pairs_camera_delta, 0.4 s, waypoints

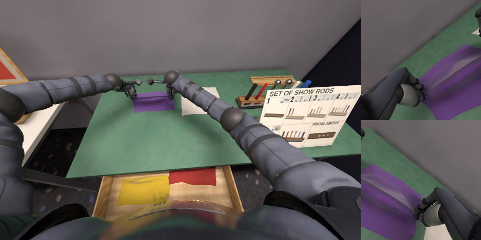R -65 -157 749, -3 56 82, -8 -82 56, 0, tips 15 37 125, 22 48 125, 5 48 126, -13 47 122, -27 49 109. L -279 -143 738, 3 56 83, 7 82 -56, 0, tips 15 -36 126, 21 -49 125, 4 -49 126, -13 -47 121, -27 -49 110. Base. Head -3 54. Camera 1380, 0 -58 -81

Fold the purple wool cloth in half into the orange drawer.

R: position x=+0 y=-17 z=-42 rotation rx=+0.1 ry=+0.1 rz=+0.1 thumb thumb_x=+3 thumb_y=+25 thumb_z=-10 index index_x=-3 index_y=-12 index_z=-5 middle middle_x=-1 middle_y=-7 middle_z=-4 ring ring_x=+0 ring_y=+0 ring_z=+0 little little_x=+0 little_y=+0 little_z=+0 | L: position x=+1 y=-18 z=-41 rotation rx=+0.5 ry=-0.1 rz=-0.1 thumb thumb_x=+3 thumb_y=-27 thumb_z=-11 index index_x=-1 index_y=+14 index_z=-6 middle middle_x=+1 middle_y=+8 middle_z=-4 ring ring_x=+0 ring_y=+0 ring_z=+0 little little_x=+0 little_y=+0 little_z=+0 | base forward=+0 left=+0 turn_left=+0.0
